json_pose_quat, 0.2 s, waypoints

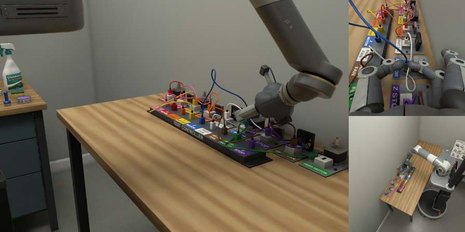R 630 -114 55, 13 81 -57, 99 -14 3, 8, tips 0 -18 160, 30 95 177, 0 13 161, -30 94 177. Base. Camera -124 -749 378, 57 76 -31, 80 -60 -1
{"arm": {"position": [0.630, -0.114, 0.055], "rotation": [0.296, -0.663, -0.586, -0.358], "gripper": 0.008, "thumb": [0.000, -0.018, 0.160], "index": [0.030, 0.095, 0.177], "middle": [0.000, 0.013, 0.161], "ring": [-0.030, 0.094, 0.177]}, "base": [0.000, 0.000, 0.000]}

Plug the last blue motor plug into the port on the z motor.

{"arm": {"position": [0.631, -0.113, 0.053], "rotation": [0.296, -0.664, -0.586, -0.358], "gripper": 0.000, "thumb": [0.000, -0.010, 0.155], "index": [0.030, 0.094, 0.176], "middle": [0.000, 0.002, 0.155]}}
